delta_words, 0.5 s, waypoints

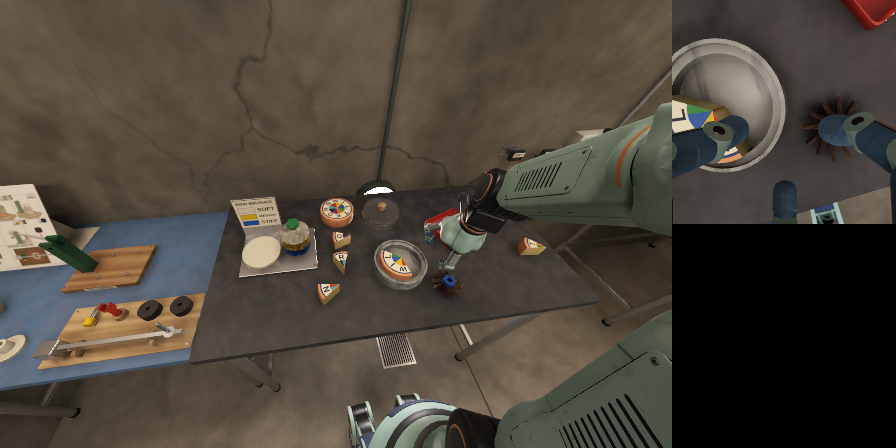R 281 483 355, -1 96 27, 72 19 -66, 54, tips 0 -35 146, 30 17 146, -30 18 147. Base. Camera 628, 0 73 68, 100 0 0

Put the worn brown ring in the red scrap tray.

R right 54 down 64 near 30 tipnear 14 cw 6t500500500i500500500m499500500 B500500500
